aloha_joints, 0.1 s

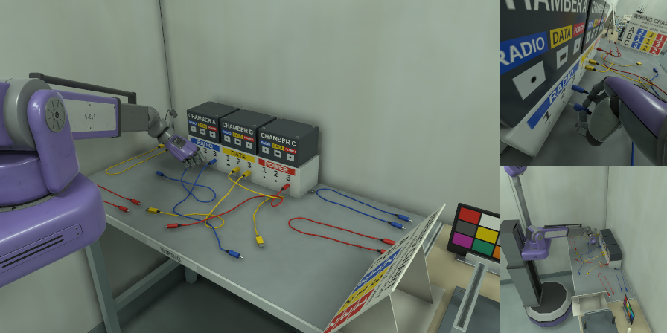R joints -40 69 211 -45 -76 145, 658 322 790, 43 6 -90, 13 -99 -1, 0, tips 18 36 104, 19 58 104, 7 32 73, -8 29 66, -17 30 59. Torso joints 714. Base. Camera -95 -701 1423, 62 63 -46, 70 -71 -2
[-0.700, 1.204, 0.211, -0.790, -1.333, 2.539, 0.00, 0.018, 0.036, 0.104, 0.019, 0.058, 0.104, 0.007, 0.032, 0.073, -0.008, 0.029, 0.066, -0.017, 0.030, 0.059, 0.714, 0.000, 0.000, 0.000]

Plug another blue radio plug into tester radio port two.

[-0.697, 1.198, 0.208, -0.811, -1.297, 2.512, 0.00, 0.018, 0.038, 0.103, 0.020, 0.053, 0.101, 0.007, 0.032, 0.073, -0.009, 0.029, 0.064, -0.016, 0.031, 0.060, 0.714, 0.000, 0.000, 0.000]
